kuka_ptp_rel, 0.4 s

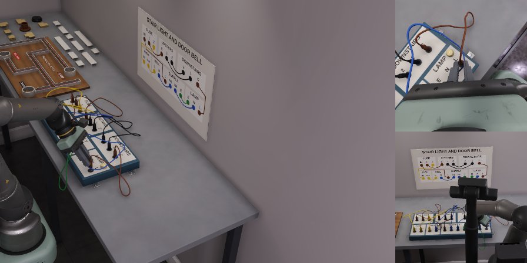R joints -36 -22 -1 141 -37 62 100, 308 41 76, 36 -39 -85, -73 -68 0, 12. Torso joints 341. Base. Camera -151 -1177 1168, 49 64 -59, 83 -55 9

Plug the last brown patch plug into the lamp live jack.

PTP_REL {A1 0.14, A2 0.51, A3 0.17, A4 0.63, A5 -0.30, A6 -0.91, A7 0.76}
GRIP(0.3)
